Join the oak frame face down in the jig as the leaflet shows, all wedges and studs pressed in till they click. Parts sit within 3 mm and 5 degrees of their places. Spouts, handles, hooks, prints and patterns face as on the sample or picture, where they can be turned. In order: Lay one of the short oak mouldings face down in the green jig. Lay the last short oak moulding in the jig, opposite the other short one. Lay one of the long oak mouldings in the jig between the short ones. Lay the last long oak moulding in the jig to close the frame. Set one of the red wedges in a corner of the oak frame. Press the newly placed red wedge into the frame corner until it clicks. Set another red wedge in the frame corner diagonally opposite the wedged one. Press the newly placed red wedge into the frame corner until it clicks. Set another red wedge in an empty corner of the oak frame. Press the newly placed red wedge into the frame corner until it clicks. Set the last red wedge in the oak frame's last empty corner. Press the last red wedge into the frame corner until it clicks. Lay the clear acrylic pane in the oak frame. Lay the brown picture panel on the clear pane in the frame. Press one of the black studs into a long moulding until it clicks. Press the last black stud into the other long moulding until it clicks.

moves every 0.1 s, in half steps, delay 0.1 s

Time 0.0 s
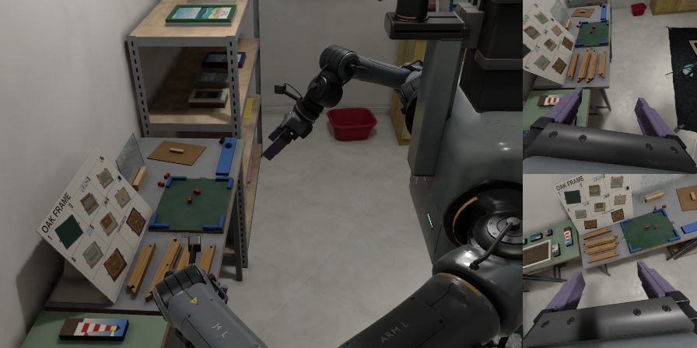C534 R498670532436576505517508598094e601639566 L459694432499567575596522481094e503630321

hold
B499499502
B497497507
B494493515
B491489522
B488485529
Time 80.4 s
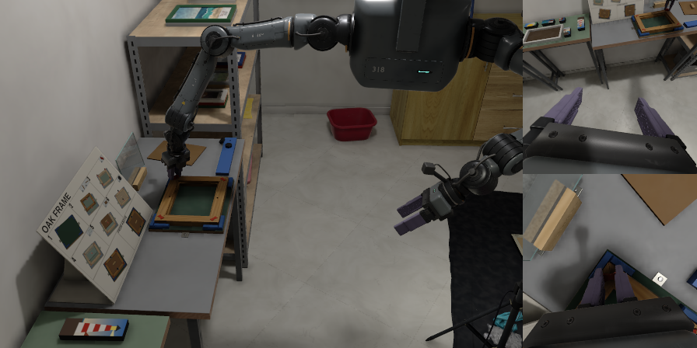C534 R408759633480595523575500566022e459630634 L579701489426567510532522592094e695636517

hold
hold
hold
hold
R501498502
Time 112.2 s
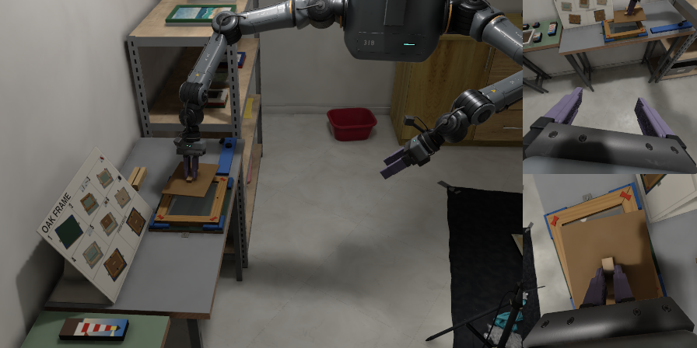C534 R429745609495594466401500516018e463634686 L583701549426567510532522592094e700636578

R506514477500490500500
R501512490500496500500
hold
hold
hold
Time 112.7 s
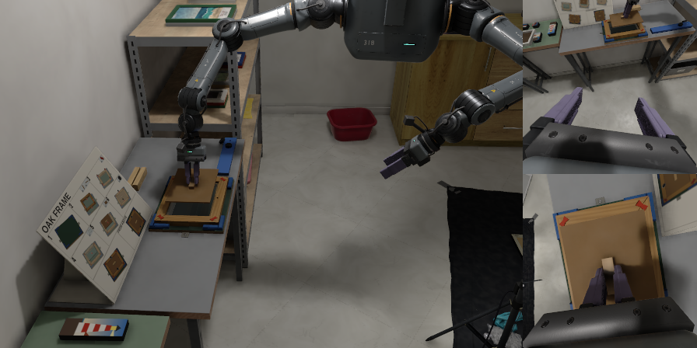C534 R430747604497594466400500508018e464639681 L583701550426567510532522592094e700636578

hold
R499510491499500503500
R498520482497500507500
R498528479496500508500e503514483
R498530482496500508500
R497524488
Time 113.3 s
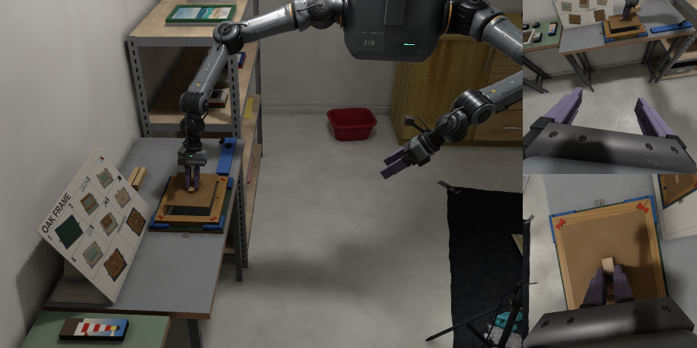C534 R430752601493593464400496508018e465643678 L583701550426567510532522592094e700637578

R499522496
R500516500
R499510503
R502506503
R505504504
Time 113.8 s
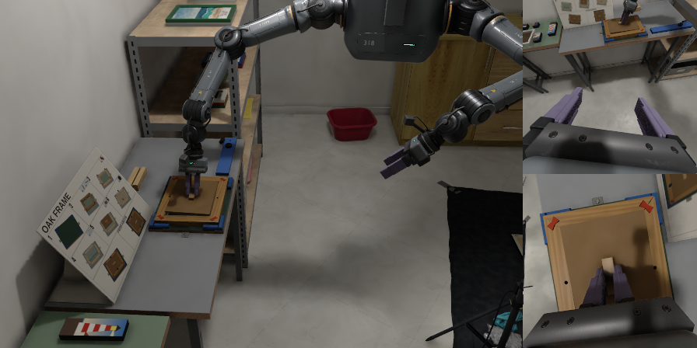C534 R430757600492593463400495508018e466645676 L583701550426567510532522592094e700636578

R501508502503500493500
R500512500505500489500
R499508498
R500502500502500499500
hold
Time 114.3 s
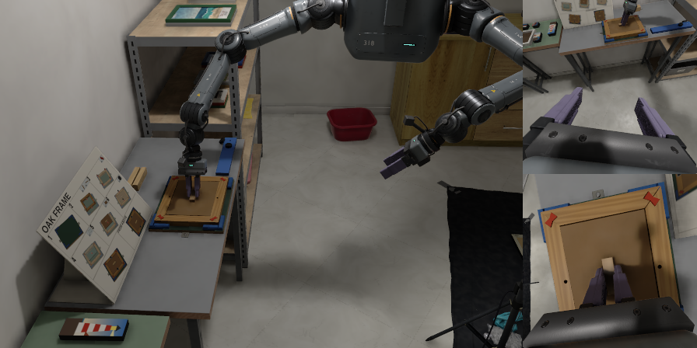C534 R430759600497594466400500508018e467647673 L583701549426567510532522592094e700636578

hold
R499500498500500500512
hold
R500500500
hold
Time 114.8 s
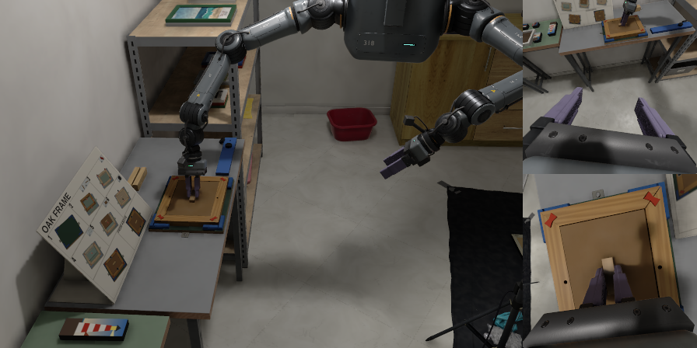C534 R430759600497594466400500508020e467648673 L583701550426567510532522592094e700637578

hold
hold
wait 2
R500480500
R501458504500502500500
R506444527500512500500
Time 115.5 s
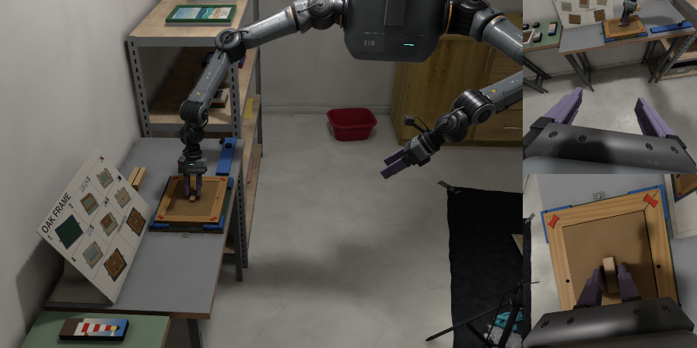C534 R430755600497594466400500508030e466644675 L583701549426567510532522592094e700636578

R516446556502526499514
R527466590502542499500
R534490612500552500500
R538500621499556498500
R538500621499556498500
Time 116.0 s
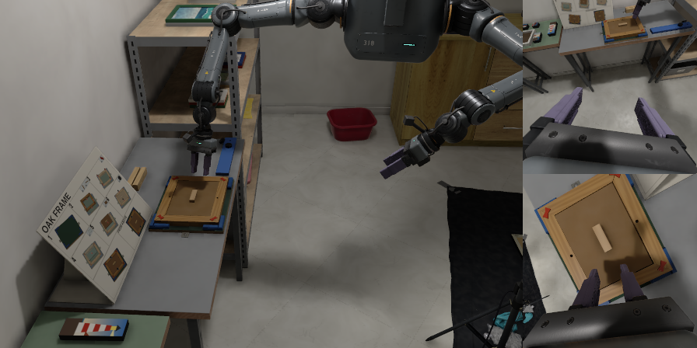C534 R437747625484594470411500547044e463625694 L583701550426567510532522592094e700637578

R537500622500556500500
R538502624500558500500
R538502624499558498500
R538500624499556498500
R538500624500556500500
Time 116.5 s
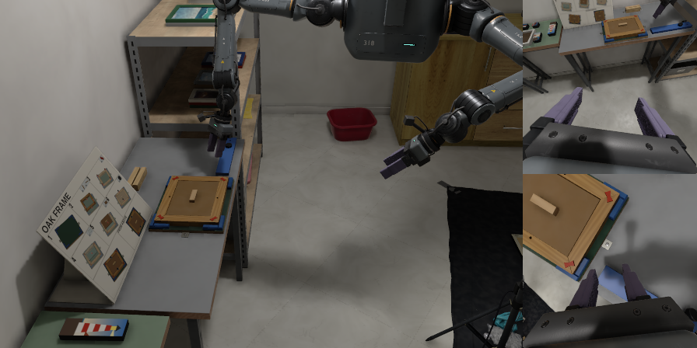C534 R448747659471594482448500586044e465611702 L583701550426567510532522592094e700636578

R541500625500556500500e508476519
R541500622500556500500
R539500619500554500500
R533502603502546499500
R523506581502536499500
